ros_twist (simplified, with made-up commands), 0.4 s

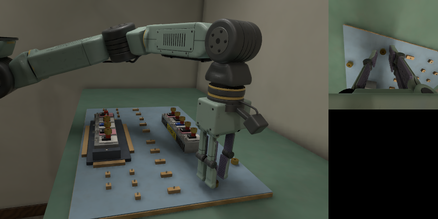R 543 -532 46, 0 1 -100, -99 12 0, 30. Base. Camera 214 -783 292, 58 76 -29, 80 -60 5

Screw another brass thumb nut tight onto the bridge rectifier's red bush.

twist: {linear: {x: -0.001, y: 0.001, z: -0.027}, angular: {x: 0.00, y: 0.00, z: 0.00}}
gripper: {position: 0.030}
cmd_vel: {linear: {x: 0.000, y: 0.000}, angular: {z: 0.000}}
